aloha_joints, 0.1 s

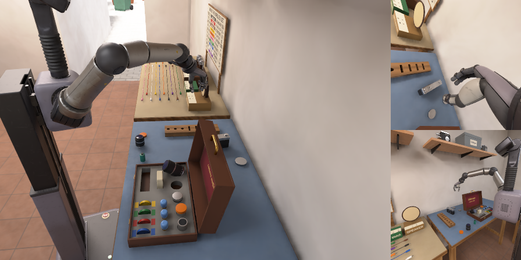R joints 146 26 37 89 -57 -43 27, 579 -86 351, 1 -1 -100, 97 26 1, 34, tips 13 16 105, 20 63 106, 5 63 106, -9 34 55. Torso joints 832. Base. Camera 195 -1010 803, 32 77 -56, 93 -36 4
[2.557, 0.446, 0.642, 1.555, -0.987, -0.749, 0.471, 0.42, 0.013, 0.016, 0.105, 0.020, 0.063, 0.106, 0.005, 0.063, 0.106, -0.009, 0.034, 0.055, 0.832, 0.000, 0.000, 0.000]

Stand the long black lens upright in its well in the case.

[2.586, 0.633, 0.576, 1.766, -1.080, -0.627, 0.310, 0.86, 0.013, -0.002, 0.105, 0.020, 0.081, 0.106, 0.005, 0.081, 0.106, -0.009, 0.034, 0.056, 0.832, 0.000, 0.000, 0.000]
